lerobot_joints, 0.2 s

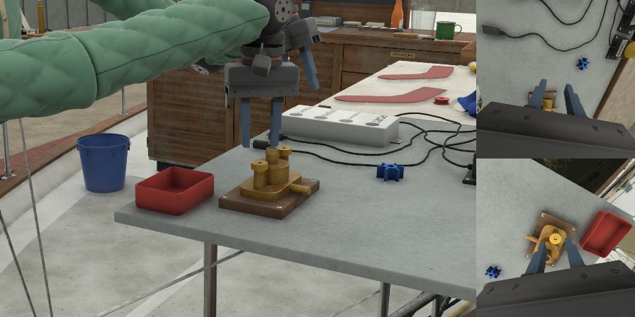R joints 61 33 -67 103 -112 100 124, 745 -61 119, 0 0 -100, -87 -50 0, 36. L joints 45 37 -46 116 -135 102 -48, 752 186 159, 36 -4 -93, 92 -19 36, 36. Torso joints 770. Camera 1071 -1118 424, -31 90 -29, 94 33 2
{"right_j1.pos": 61.1, "right_j2.pos": 32.9, "right_j3.pos": -67.0, "right_j4.pos": 103.3, "right_j5.pos": -111.9, "right_j6.pos": 100.1, "right_j7.pos": 123.7, "right_grip.pos": 32, "left_j1.pos": 45.4, "left_j2.pos": 37.1, "left_j3.pos": -45.7, "left_j4.pos": 115.5, "left_j5.pos": -135.2, "left_j6.pos": 101.7, "left_j7.pos": -48.3, "left_grip.pos": 32, "t1.pos": 770.2}

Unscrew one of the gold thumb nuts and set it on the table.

{"right_j1.pos": 58.2, "right_j2.pos": 31.9, "right_j3.pos": -64.3, "right_j4.pos": 103.0, "right_j5.pos": -114.4, "right_j6.pos": 101.6, "right_j7.pos": 147.2, "right_grip.pos": 32, "left_j1.pos": 45.4, "left_j2.pos": 37.1, "left_j3.pos": -45.8, "left_j4.pos": 115.5, "left_j5.pos": -135.2, "left_j6.pos": 101.7, "left_j7.pos": -48.3, "left_grip.pos": 32, "t1.pos": 770.5}
